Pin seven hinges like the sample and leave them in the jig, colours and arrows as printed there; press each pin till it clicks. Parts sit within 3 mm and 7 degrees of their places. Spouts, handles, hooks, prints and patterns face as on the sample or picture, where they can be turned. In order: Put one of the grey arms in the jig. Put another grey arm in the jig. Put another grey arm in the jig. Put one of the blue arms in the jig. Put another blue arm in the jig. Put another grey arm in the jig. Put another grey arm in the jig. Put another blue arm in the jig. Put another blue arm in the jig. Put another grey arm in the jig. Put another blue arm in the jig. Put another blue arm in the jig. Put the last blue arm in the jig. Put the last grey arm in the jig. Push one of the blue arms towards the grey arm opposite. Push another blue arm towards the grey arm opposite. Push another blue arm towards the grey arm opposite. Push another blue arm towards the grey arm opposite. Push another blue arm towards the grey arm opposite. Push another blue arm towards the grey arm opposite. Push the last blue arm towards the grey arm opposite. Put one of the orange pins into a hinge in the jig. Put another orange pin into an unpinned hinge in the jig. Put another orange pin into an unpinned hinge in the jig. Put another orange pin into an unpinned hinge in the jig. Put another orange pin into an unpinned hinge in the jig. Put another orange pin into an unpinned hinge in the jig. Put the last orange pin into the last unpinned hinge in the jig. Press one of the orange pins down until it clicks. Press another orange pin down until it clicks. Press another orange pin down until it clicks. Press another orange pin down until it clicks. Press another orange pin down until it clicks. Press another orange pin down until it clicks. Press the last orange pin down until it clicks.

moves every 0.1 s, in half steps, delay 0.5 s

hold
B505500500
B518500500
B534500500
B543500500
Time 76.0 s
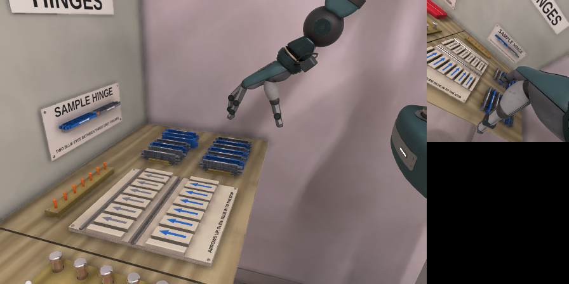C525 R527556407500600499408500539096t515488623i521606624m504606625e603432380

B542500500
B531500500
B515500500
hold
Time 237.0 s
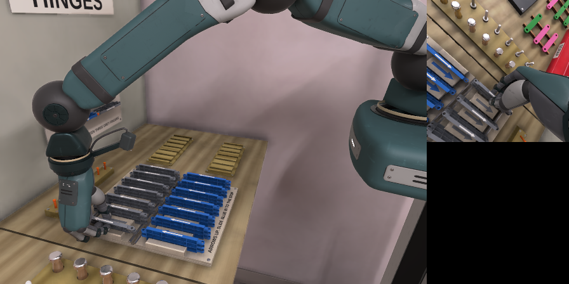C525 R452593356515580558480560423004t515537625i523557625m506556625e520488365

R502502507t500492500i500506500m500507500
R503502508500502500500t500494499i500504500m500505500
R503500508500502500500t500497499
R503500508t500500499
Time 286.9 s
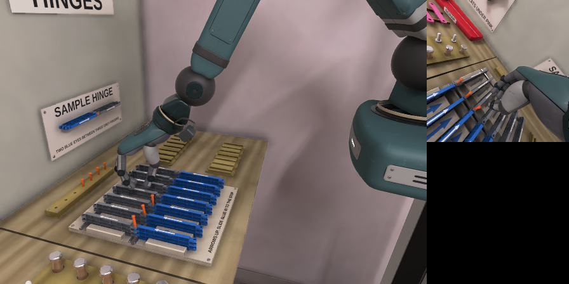C525 R462584378500600500400500500015t515532624i524562625m507562625e538457382

R426518536500504503500
R451528525500504503500
R475528514
R490516507
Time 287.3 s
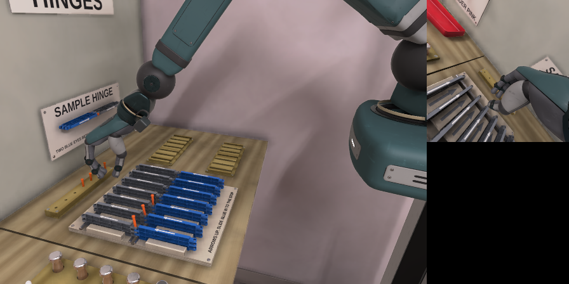C525 R442584387501600500400501506015t515532624i524562625m507562625e530466386

R497506503
R499502501500500500500
hold
R500500500
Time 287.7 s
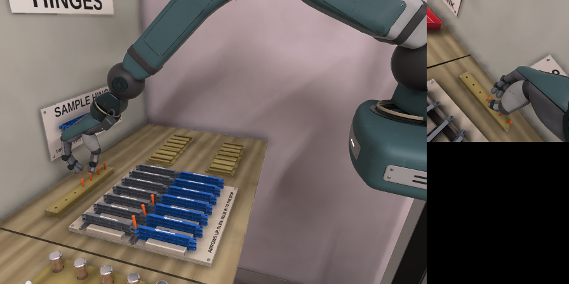C525 R427587395500600500400500510015t515532624i524562625m507562625e523478389

hold
hold
hold
R500510500
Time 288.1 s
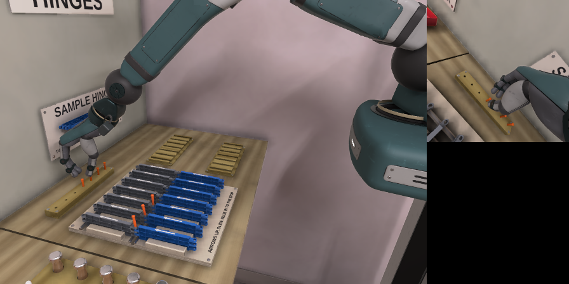C525 R426590395500600500401500510015t515532624i524562625m507562625e522480390

R500520500
R500522500
R500518500
R501512501
R500506500
R500502500
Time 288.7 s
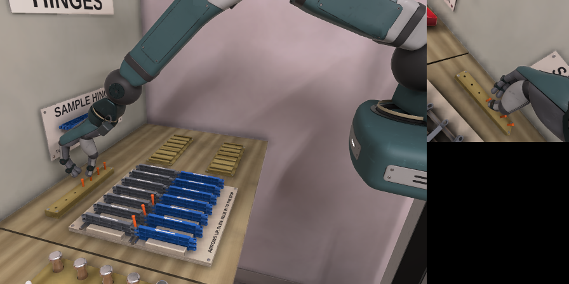C525 R426590395500600500401500510015t515532624i524562625m507562625e521481390

hold
hold
Rt500504500i500497500m500496500
hold
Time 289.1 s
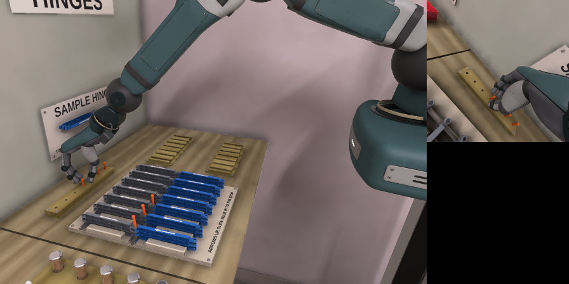C525 R426595395500600500401500510015t515532624i524562625m507562625e520483390

Rt500504500i500496500m500496500
Rt500504500i500496500m500495500
Ri500496500
Rt500504500i500496500m500495500
Rt500504500i500496500m500495500
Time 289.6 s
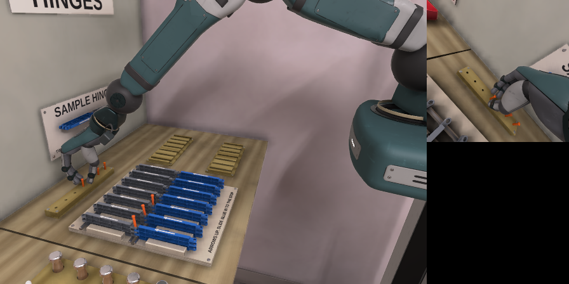C525 R426595395500600500401500510012t515533624i524560625m507560625e520484390

Ri500496500
Rt500501500i499500500m499499500
R500498500t500501499m499500499
R500496500t500504499i499498499m500498499
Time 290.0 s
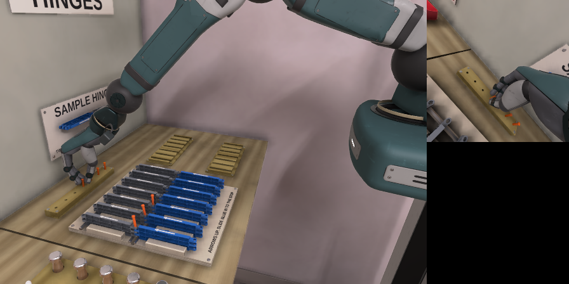C525 R426595395500600500401500510002t516538624i524555625m507555625e520483390

R500492500
R500486500
R500482500
R501476501
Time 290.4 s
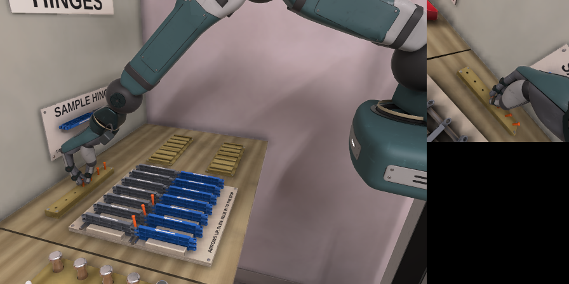C525 R426595395500600500401500510000t516539625i524554626m506552625e520483390

R501472501
R506462500
R515450496
R537448488500498500500
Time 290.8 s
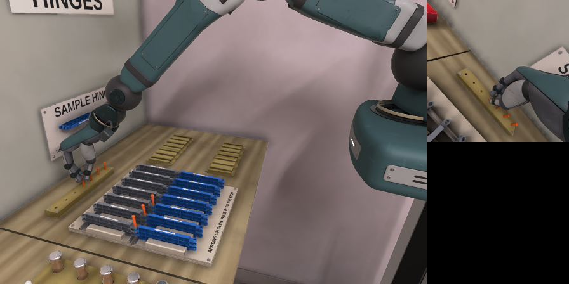C525 R425593395500600500401500510000t516540624i524553625m507551625e521482390

R569460481
R590476476500496500500
R599490473
R603498472500496497500
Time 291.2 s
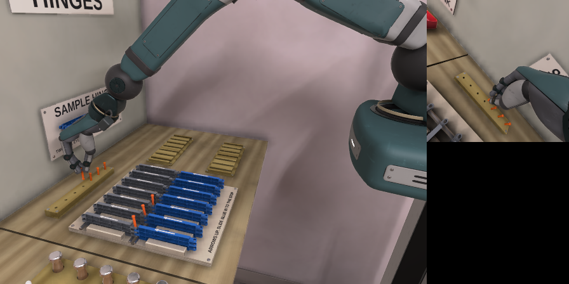C525 R426586395500600500401500510000t516540624i524553625m507551625e523478390

R603502472500496497500
R603502472499496499500
R600506472499496499500
R583512475501496499500
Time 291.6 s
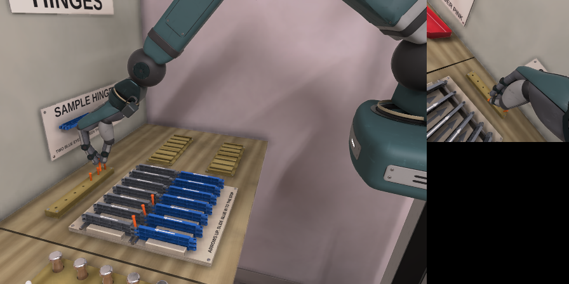C525 R441578391499600500400499508000t516540624i524553625m507551625e531464388

R555520484501496499500
R531520491
R517514494
R508506497
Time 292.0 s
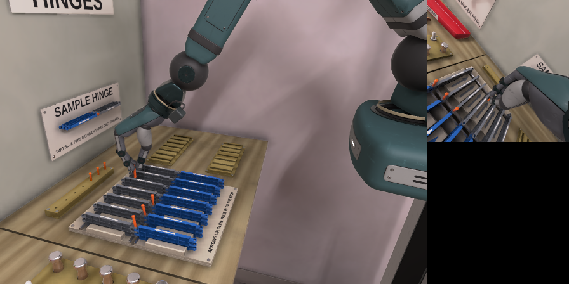C525 R463578385499600500400499506000t516540624i524553625m507551625e540454385

R504504499
R501502499500500500500
hold
hold
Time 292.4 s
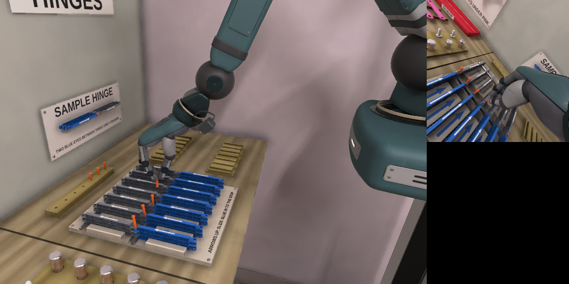C525 R474582382500600500400500503000t516540624i524553625m507551625e543451384

R500500500
hold
hold
hold
hold
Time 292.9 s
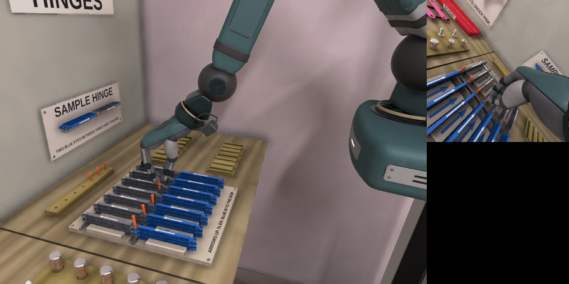C525 R475583382500600500400500503000t516540624i524553625m507551625e543451384

R501508499
R504516499
R503518500
R500514500
R497508500
R497508500
R499508501
hold
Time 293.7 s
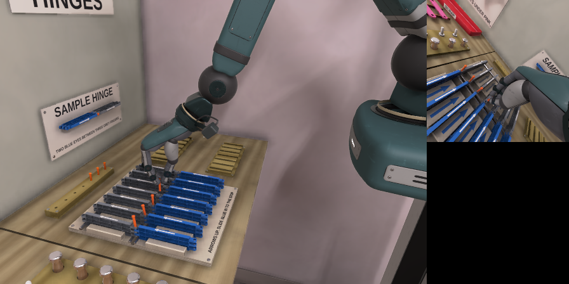C525 R475584382500600500400500503000t516540624i524553625m507551625e542452383

hold
R500500500
hold
hold
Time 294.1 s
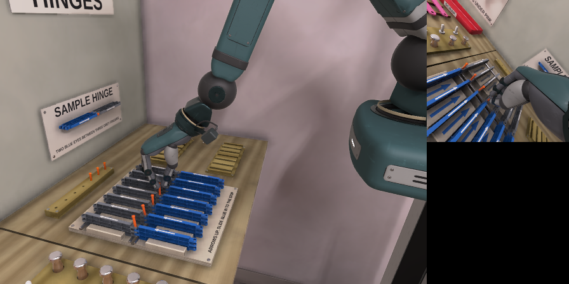C525 R475587382500600500400500503000t516540624i524553625m507551625e540454384

hold
R501500501
R501502501
R501506501
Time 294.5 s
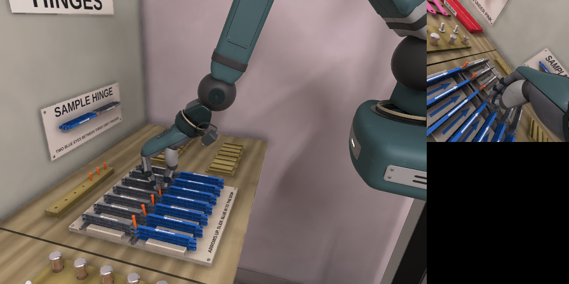C525 R475587382500600500400500503000t516540624i524553625m507551625e540454384

R500508500
R500508500
R500508500
hold
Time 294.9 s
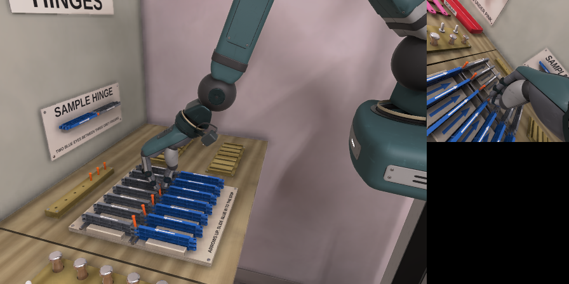C525 R475588382500600500400500503000t516540624i524553625m507551625e540454384

hold
hold
hold
Rt500501499i500499500m500501500
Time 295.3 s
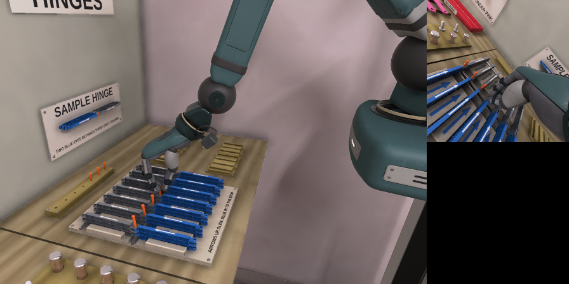C525 R475589382500600500400500503000t516540624i524553625m507550625e539455384

Rt500496500i500504500m500506500
Rt500492500i501507500m500510500
Rt500492500i500508500m500510500
hold
hold
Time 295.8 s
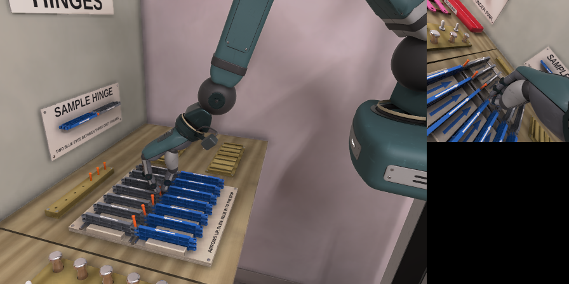C525 R475589382500600500400500503000t515541624i524553625m507550625e538456384

hold
hold
hold
R500498500
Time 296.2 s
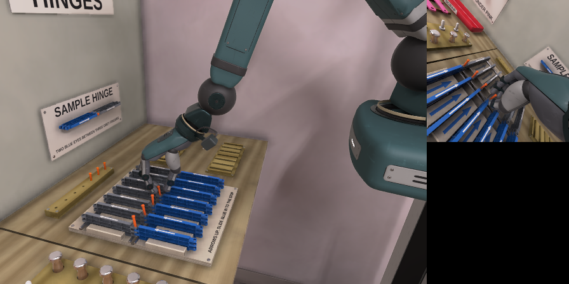C525 R475590382500600500400500503012t515533624i524561625m507560625e538456384

R500490500
R500482500
R486476506
R463476515500504500500
R438482526500506500500
R421492535500506500500
R410496541500506500500
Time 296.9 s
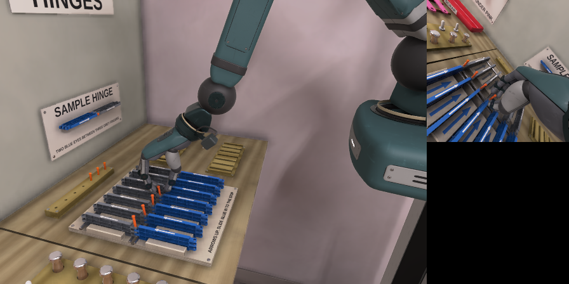C525 R475589382500600500400500503015t515532624i524562625m507562625e539455384

R407500541500506500500
R406500542500506500500
R406500542500506500500
R409502542500506503500
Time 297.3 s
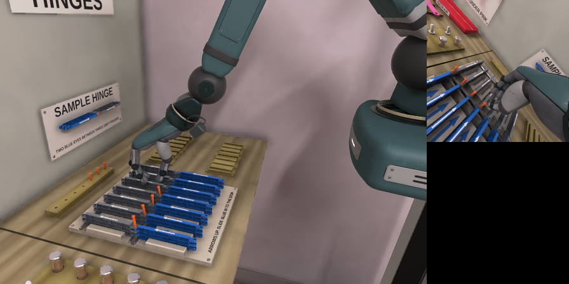C525 R468584385500600500400500505015t515532624i524562625m507562625e540455385

R413508541500506503500
R431520531
R456530519
R479526510
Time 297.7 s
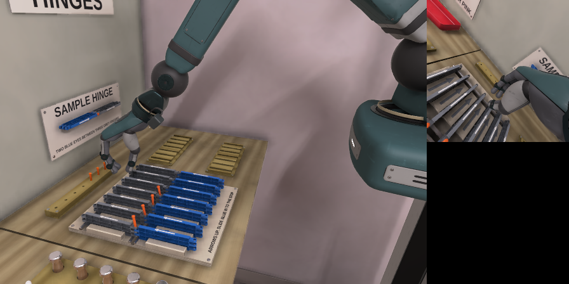C525 R448584393501600500400501510015t515532624i524562625m507562625e532463389

R492514506
hold
hold
hold
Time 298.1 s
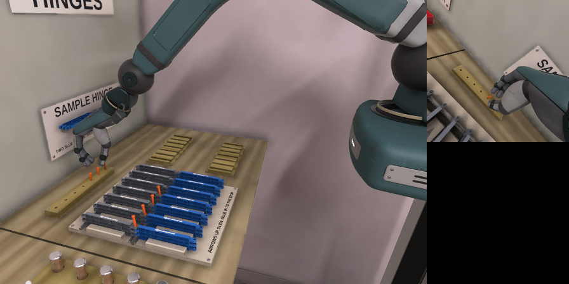C525 R431586401501600500401501514015t515532624i524562625m507562625e525475392

R500512500
R499522501500502500500
R499524501
R500516500500500500500
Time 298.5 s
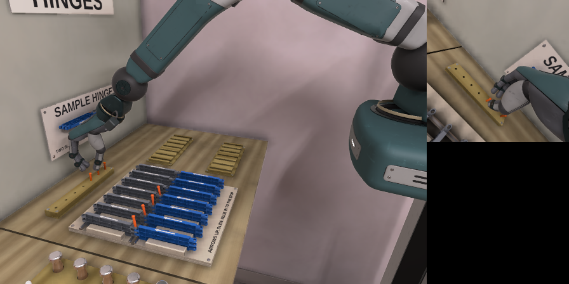C525 R428590402500600500401500514015t515532624i524562625m507562625e523479393

R503510500
R500506500
R500504500
hold
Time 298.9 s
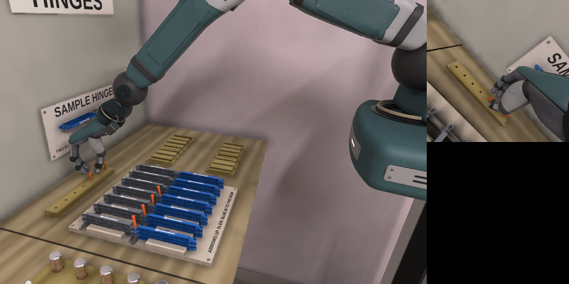C525 R427593403500600500401500514015t515532624i524562625m507562625e522481393

hold
hold
Rt500504500i500495500m500496500
hold
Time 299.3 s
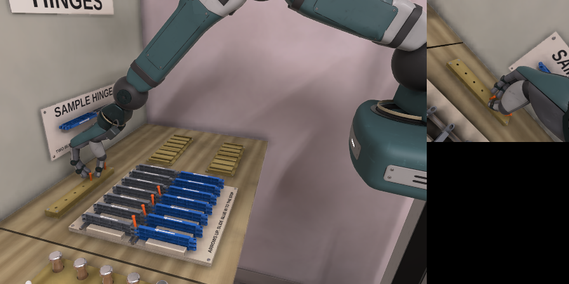C525 R427595403500600500401500514015t515532624i524562625m507562625e521483393

Ri500494500m500496501
Rt500504500i500494499m500496500
Ri500494500m500495500
Rt499503500i500495500m500495500
Rt499504500m500495500
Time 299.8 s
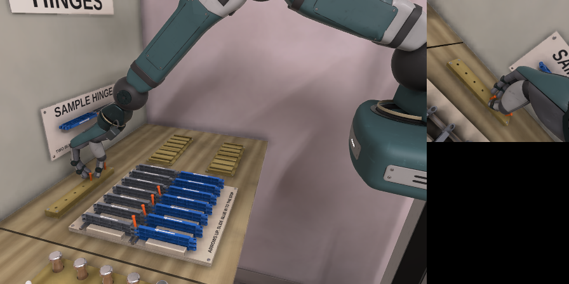C525 R427595403500600500401500514011t515534624i524560626m507560625e521483393

hold
Rt500502499i499498499m499499499
hold
hold
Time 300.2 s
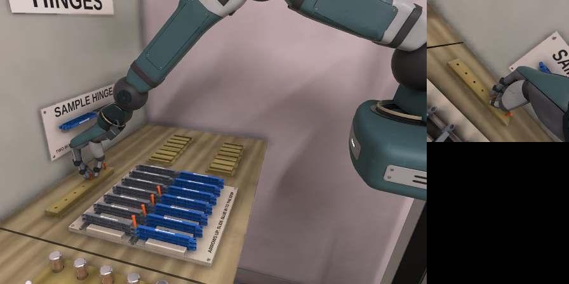C525 R427595403500600500401500514001t516538624i524553626m507554625e521483393

R500498500t500502500i500498500m500498500
R500496500
R500492500
R501486501
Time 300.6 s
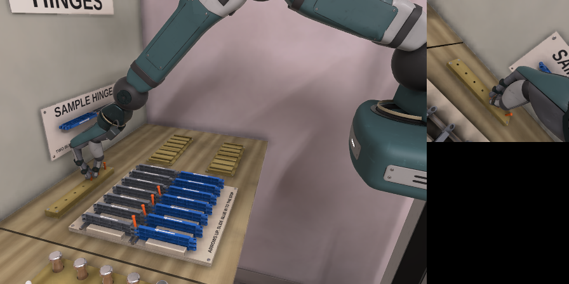C525 R427595403500600500401500514000t515539624i524550625m506552625e521483393

R501482501t500503499i499498499m500497499
R500476500
R500470500
R504462499
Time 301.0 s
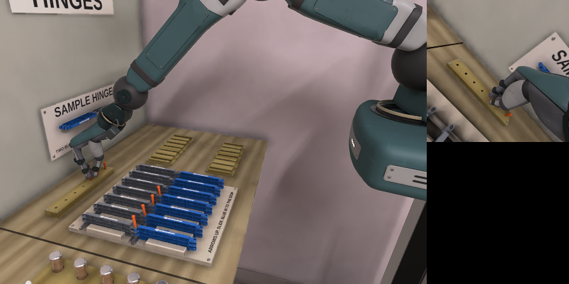C525 R427594402500600500401500514000t515539625i524550626m506552626e521482393

R514450497
R538448492
R569460483
R592476478500498500500
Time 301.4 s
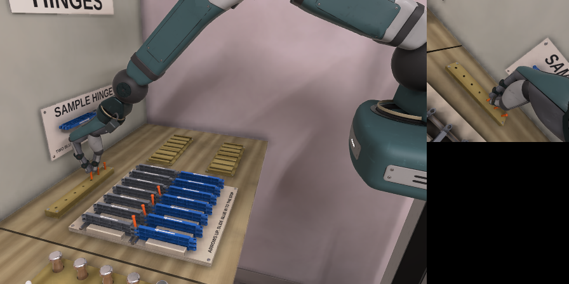C525 R427590403500600500401500514000t515539624i524549625m506551626e522480393

R601490476
R604498476500498497500
R603502475500498497500
R603502475
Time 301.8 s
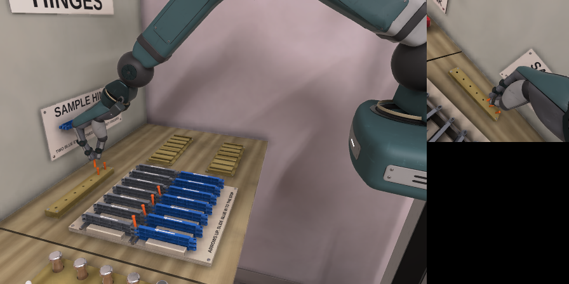C525 R433580401499600500401499514000t515539624i524549625m506551626e527471392

R601506476500496500500
R585512479
R556520485
R531520491
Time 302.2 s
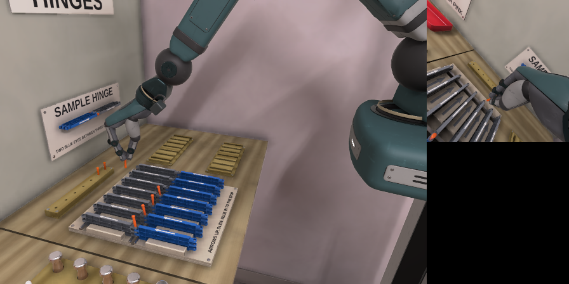C525 R454578396500600500401500513000t515539624i524549625m506551626e537458390

R515516496
R508508497
R504504499
hold
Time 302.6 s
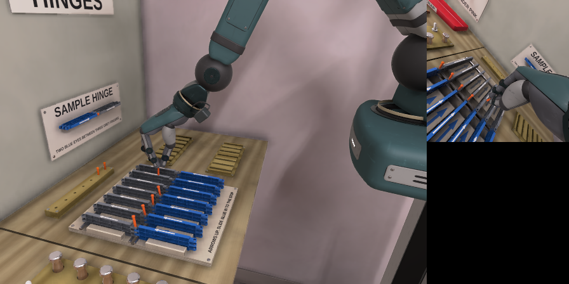C525 R473580391499600500401499511000t515539624i524549625m506551626e545450388

hold
hold
hold
hold
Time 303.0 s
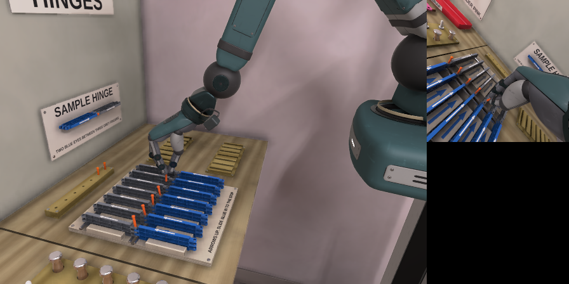C525 R477583391499600500401499511000t515539624i524549625m506551626e544451387

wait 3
R501508501
R503516503
R503518503
R501512501
R499510501
R497508503
R497506503
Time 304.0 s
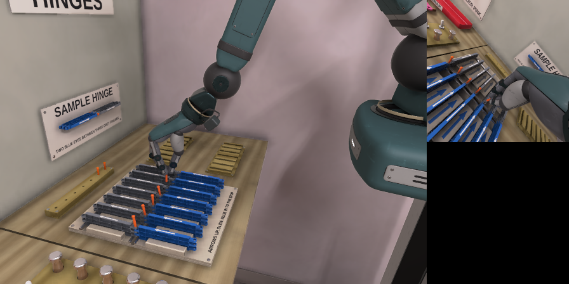C525 R477583391499600500401499511000t515539624i524549625m506551626e544451388

R499504501
R500504500
hold
hold
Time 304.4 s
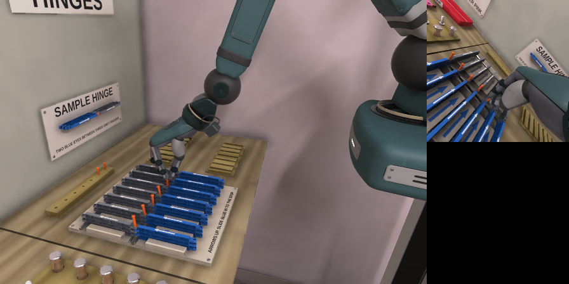C525 R477586391499600500401499511000t515539624i524549625m506551626e541453388

hold
R501500499
R500502497
R500504497
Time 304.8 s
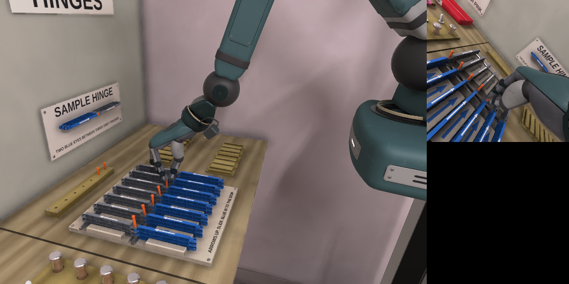C525 R477587391499600500401499511000t515539624i524549625m506551626e541454388

R500506497
R500508500
R500508500
hold
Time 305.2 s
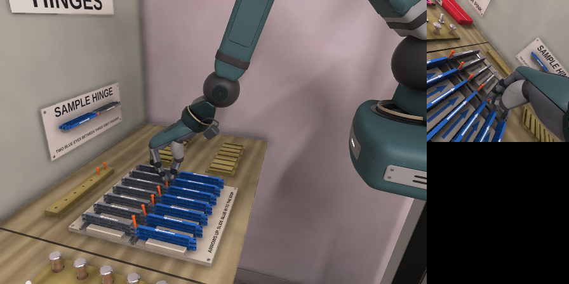C525 R477588391499600500401499511000t515539624i524549625m506551626e541454388

hold
hold
Ri500499500m500500499
Rt500498500i501505501m500504500
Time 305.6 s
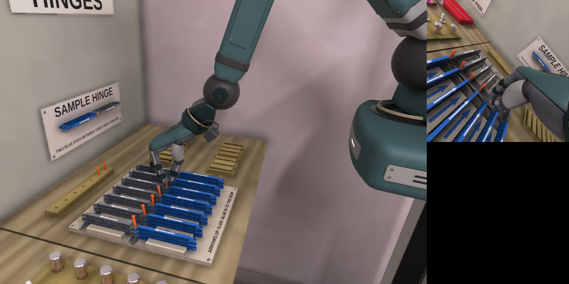C525 R477589391500600500401500511000t515539624i524549625m506551626e540455388

Rt500494500i501511501m500509500
Rt500493500i500511501m500510500
Rt500494500i500511500
Ri499505499
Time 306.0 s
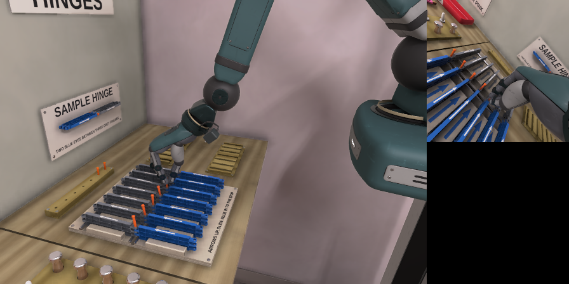C525 R477589391499600500401499511000t515539624i524549625m506551626e539455388

Rm500501500
hold
hold
hold
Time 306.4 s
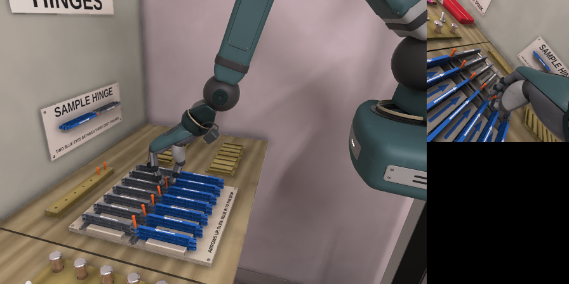C525 R477590391499600500401500511011t515534624i524559626m506560625e539455388

R500492500
R500482500
R489476506
R470476513501502499500
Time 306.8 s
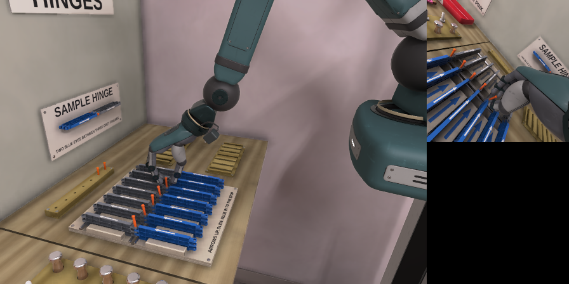C525 R477589391499600500401499511015t515532624i523562625m506562625e539455388

R445482522
R423490531500504500500
R410496535500506500500
R406498537500506500500
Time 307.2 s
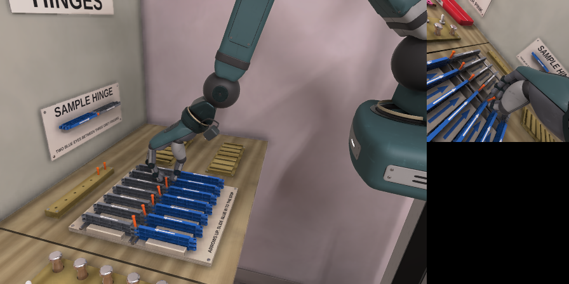C525 R477587391499600500401499511015t515532624i523562625m506562625e540454388

R407500538500506500500
R407500538
R407502538500504503500
R409508537500504503500
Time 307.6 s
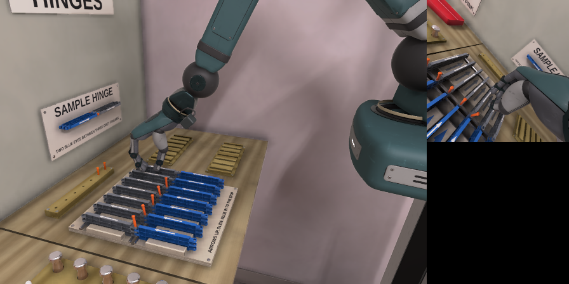C525 R464584396500600500401500513015t515532624i523562625m506562625e539455389

R425518531
R452528520
R476526510
R490516504
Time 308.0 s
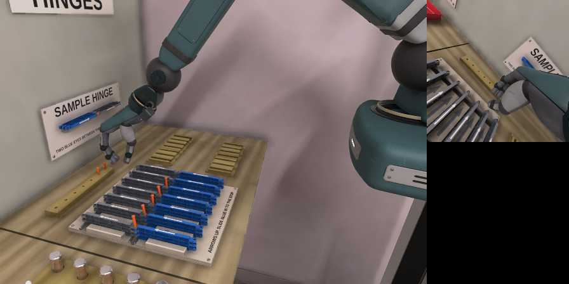C525 R444584404501600500401501516015t515532624i523562625m506562625e532464393

R496508501
R499502501
hold
R500498500500500500500
